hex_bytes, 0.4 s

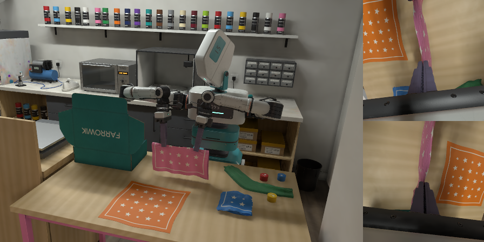R -65 577 1357, 6 98 -21, -25 -19 -95, 2. L 96 576 1313, -17 97 -16, 27 20 94, 2. Base. Camera 747, 1 32 95, 100 -4 0

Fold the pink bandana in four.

8BF9097FD7648047ECFFF7466FF7D78B97ED800FFF800800800
